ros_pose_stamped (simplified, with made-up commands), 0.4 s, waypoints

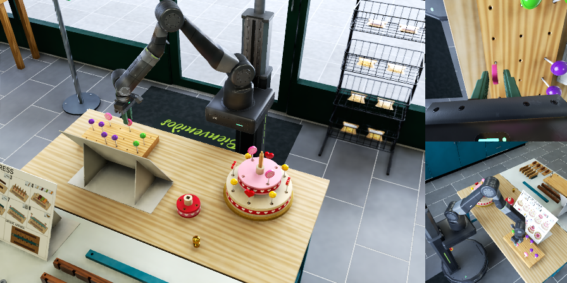R 383 -427 107, 0 0 -100, 100 5 0, 26. Base. Camera 1646 633 1346, -68 -33 -65, -43 90 -1
pose: {position: {x: 0.3828, y: -0.4265, z: 0.1073}, orientation: {x: 0.691, y: 0.723, z: -0.001, w: 0.001}}
gripper: {position: 0.0261}
base: {forward: 0.0000, left: 0.0000, turn_left: 0.000}

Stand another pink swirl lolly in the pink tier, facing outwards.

pose: {position: {x: 0.3830, y: -0.4258, z: 0.0944}, orientation: {x: 0.690, y: 0.723, z: 0.003, w: -0.003}}
base: {forward: 0.0002, left: -0.0008, turn_left: 0.000}
